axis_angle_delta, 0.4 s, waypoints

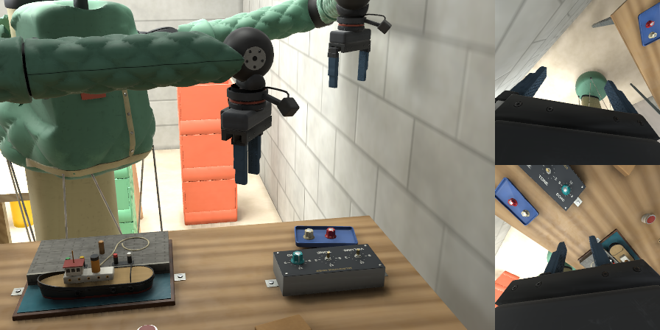R 790 -95 1009, -1 0 -100, 37 -93 0, 44. L 652 391 1089, 0 0 -100, 0 -100 0, 110. Camera 1429 -712 1349, -68 65 -34, 70 72 -1

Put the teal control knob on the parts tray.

right position: 7.8 4.6 -10.5; rotation: 0.01 -0.05 1.00 14.6
left position: 0.0 0.0 0.0; rotation: 0.35 -0.93 -0.11 0.1
